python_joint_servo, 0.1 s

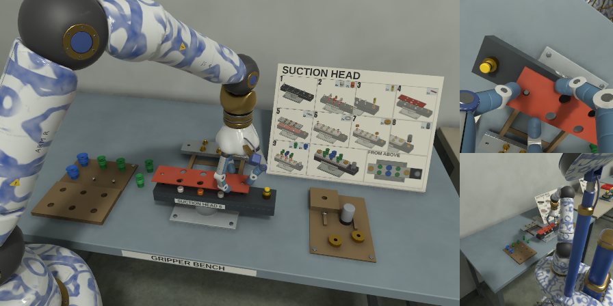R joints 60 27 12 96 -7 58 -126, 355 -371 963, -1 0 -100, 16 99 -1, 51, tips 0 -29 145, 31 15 146, -32 15 146. Torso joints 515. Base. Camera -269 -347 1494, 81 -1 -59, 0 -100 1
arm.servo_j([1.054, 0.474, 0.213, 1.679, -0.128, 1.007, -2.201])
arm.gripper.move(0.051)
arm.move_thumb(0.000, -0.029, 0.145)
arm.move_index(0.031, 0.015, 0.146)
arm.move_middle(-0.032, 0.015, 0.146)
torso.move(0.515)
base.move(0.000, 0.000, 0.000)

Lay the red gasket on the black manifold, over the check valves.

arm.servo_j([1.054, 0.481, 0.212, 1.685, -0.129, 0.993, -2.201])
arm.gripper.move(0.036)
arm.move_thumb(0.000, -0.022, 0.143)
arm.move_index(0.013, 0.008, 0.141)
arm.move_middle(-0.014, 0.008, 0.141)
